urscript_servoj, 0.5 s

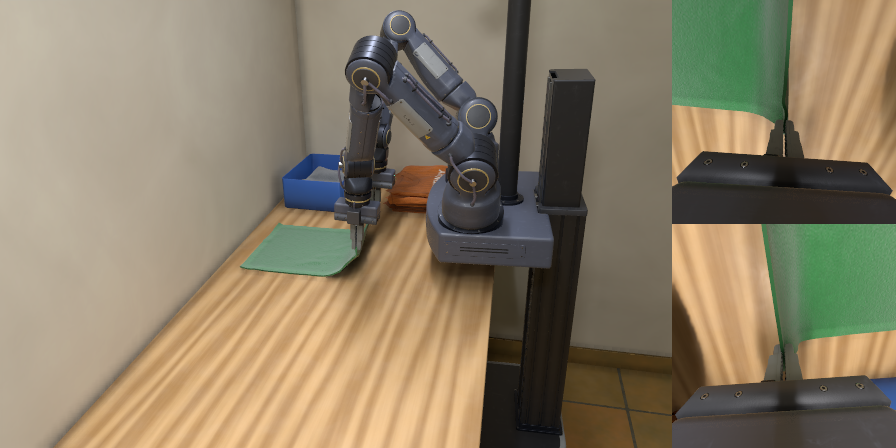R joints -8 43 12 127 -66 31 -7, 346 -99 97, 5 0 -100, 100 -6 5, 3. L joints 4 38 12 129 -68 30 -23, 350 157 101, 5 0 -100, -100 6 -5, 3. Torso joints 575. Base. Camera 47 1543 809, 23 -88 -41, -97 -23 -5
servoj([-0.1313, 0.7588, 0.2066, 2.2094, -1.1581, 0.5440, -0.1209]) # right
rq_move(247) # right
servoj([0.0659, 0.6668, 0.2163, 2.2536, -1.1899, 0.5229, -0.4024]) # left
rq_move(249) # left
set_torso([0.575])
set_base([0.000, 0.000, 0.0000])

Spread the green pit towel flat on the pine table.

servoj([-0.2461, 0.9664, 0.0323, 2.2629, -1.5327, 0.3647, 0.3059]) # right
rq_move(243) # right
servoj([-0.0211, 0.8840, 0.0206, 2.3204, -1.6968, 0.3727, 0.1131]) # left
rq_move(245) # left
set_base([0.000, 0.000, -0.0002])
